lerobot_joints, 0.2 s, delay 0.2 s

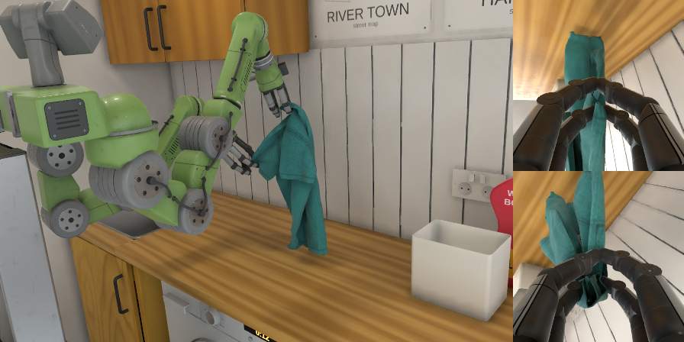R joints -12 49 83 13 110 158 80, 623 -84 1378, 48 8 -88, 63 66 41, 0, tips 18 -3 147, 18 6 148, -18 5 147, -18 -11 148. L joints -4 -2 87 52 74 -127 -87, 595 42 1203, 45 -51 -74, 84 52 15, 0, tips 18 3 147, 18 -6 149, -18 -5 148, -18 10 148. Torso joints 751. Base. Camera -300 -1005 1567, 64 72 -27, 74 -67 -8
{"right_j1.pos": -12.4, "right_j2.pos": 49.5, "right_j3.pos": 83.4, "right_j4.pos": 12.7, "right_j5.pos": 109.7, "right_j6.pos": 158.2, "right_j7.pos": 79.6, "right_grip.pos": 0, "right_thumb_x.pos": 18.4, "right_thumb_y.pos": -2.9, "right_thumb_z.pos": 147.1, "right_index_x.pos": 18.4, "right_index_y.pos": 6.3, "right_index_z.pos": 147.7, "right_middle_x.pos": -18.4, "right_middle_y.pos": 5.0, "right_middle_z.pos": 146.9, "right_ring_x.pos": -18.4, "right_ring_y.pos": -10.6, "right_ring_z.pos": 148.0, "left_j1.pos": -4.2, "left_j2.pos": -1.9, "left_j3.pos": 86.9, "left_j4.pos": 52.0, "left_j5.pos": 74.1, "left_j6.pos": -127.4, "left_j7.pos": -86.7, "left_grip.pos": 0, "left_thumb_x.pos": 18.4, "left_thumb_y.pos": 3.0, "left_thumb_z.pos": 147.3, "left_index_x.pos": 18.4, "left_index_y.pos": -6.1, "left_index_z.pos": 148.5, "left_middle_x.pos": -18.4, "left_middle_y.pos": -5.2, "left_middle_z.pos": 147.9, "left_ring_x.pos": -18.4, "left_ring_y.pos": 9.8, "left_ring_z.pos": 147.9, "t1.pos": 751.2, "forward.pos": 0.0, "left.pos": 0.0, "turn_left.pos": 0.0}

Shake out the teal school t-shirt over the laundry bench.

{"right_j1.pos": -12.0, "right_j2.pos": 45.3, "right_j3.pos": 88.9, "right_j4.pos": 11.8, "right_j5.pos": 112.2, "right_j6.pos": 155.2, "right_j7.pos": 68.5, "right_grip.pos": 0, "right_thumb_x.pos": 18.4, "right_thumb_y.pos": 23.4, "right_thumb_z.pos": 130.9, "right_index_x.pos": 18.4, "right_index_y.pos": -31.1, "right_index_z.pos": 122.4, "right_middle_x.pos": -18.4, "right_middle_y.pos": -30.5, "right_middle_z.pos": 122.7, "right_ring_x.pos": -18.4, "right_ring_y.pos": 28.1, "right_ring_z.pos": 122.9, "left_j1.pos": -3.4, "left_j2.pos": 1.9, "left_j3.pos": 93.4, "left_j4.pos": 46.9, "left_j5.pos": 74.7, "left_j6.pos": -137.0, "left_j7.pos": -82.3, "left_grip.pos": 0, "left_thumb_x.pos": 18.4, "left_thumb_y.pos": -23.8, "left_thumb_z.pos": 130.8, "left_index_x.pos": 18.4, "left_index_y.pos": 33.8, "left_index_z.pos": 120.7, "left_middle_x.pos": -18.4, "left_middle_y.pos": 32.1, "left_middle_z.pos": 121.5, "left_ring_x.pos": -18.4, "left_ring_y.pos": -27.8, "left_ring_z.pos": 123.3, "t1.pos": 751.3, "forward.pos": 0.1, "left.pos": 0.2, "turn_left.pos": 0.0}
